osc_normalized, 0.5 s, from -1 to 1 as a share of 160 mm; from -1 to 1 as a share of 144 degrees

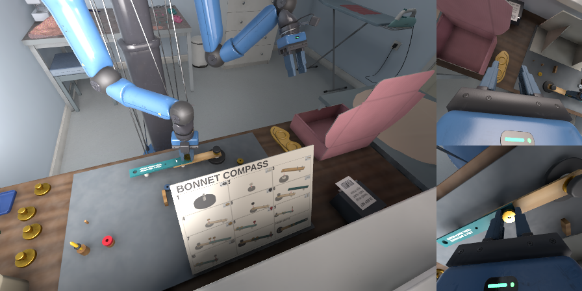R 391 -31 65, 0 0 -100, 48 88 0, 27. L 444 408 346, 61 0 -79, 0 -100 0, 45. Base. Camera 855 -206 689, -54 38 -75, 53 85 4

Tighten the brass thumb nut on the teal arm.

[0.000, 0.000, -0.002, 0.000, 0.003, -0.351, 1.00, 0.000, 0.000, 0.000, 0.000, 0.000, 0.000, 0.05, 0.000, 0.000, 0.000]
